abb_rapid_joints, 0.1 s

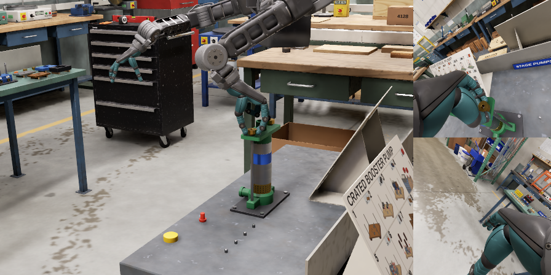R joints 68 44 -80 99 -138 66 -119, 612 -174 207, 0 0 -100, 100 0 0, 96, tips 15 -12 123, 21 106 124, 4 106 125, -13 107 122. L joints 44 108 -73 88 -85 100 -15, 181 716 237, 0 0 -100, 100 7 0, 18, tips 16 -29 124, 23 -63 125, 5 -62 125, -10 -43 56. Torso joints 388. Base. Camera 336 2137 663, -2 -95 -30, -100 3 -2
T_ROB_R: MoveAbsJ [67.8,44.4,-80.0,98.9,-138.3,66.3,-118.7], vmax, fine, tool0;
T_ROB_R: g_MoveTo 96.0;
T_ROB_R: Set_thumb [15.0,-12.0,123.1];
T_ROB_R: Set_index [21.1,105.7,124.2];
T_ROB_R: Set_middle [4.0,106.3,125.3];
T_ROB_R: Set_ring [-12.5,106.7,121.6];
T_ROB_L: MoveAbsJ [44.3,107.6,-72.7,88.2,-85.3,99.7,-15.1], vmax, fine, tool0;
T_ROB_L: g_MoveTo 18.1;
T_ROB_L: Set_thumb [15.8,-29.4,124.1];
T_ROB_L: Set_index [23.4,-62.8,125.3];
T_ROB_L: Set_middle [5.4,-62.2,125.2];
T_ROB_L: Set_ring [-9.9,-42.5,56.1];
Set_torso [388.0];
Set_base [0.0,0.0,0.0];

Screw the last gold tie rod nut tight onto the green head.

T_ROB_R: MoveAbsJ [68.0,44.5,-79.9,99.1,-138.1,66.5,-118.7], vmax, fine, tool0;
T_ROB_R: Set_thumb [14.9,-12.0,123.1];
T_ROB_L: MoveAbsJ [43.1,113.2,-73.5,100.5,-97.7,91.4,-31.0], vmax, fine, tool0;
T_ROB_L: g_MoveTo 3.3;
T_ROB_L: Set_thumb [15.5,-43.5,119.8];
T_ROB_L: Set_index [22.2,-54.9,123.0];
T_ROB_L: Set_middle [5.5,-56.2,122.9];
T_ROB_L: Set_ring [-9.8,-41.8,56.6];
Set_torso [386.2];
Set_base [0.1,0.1,0.0];
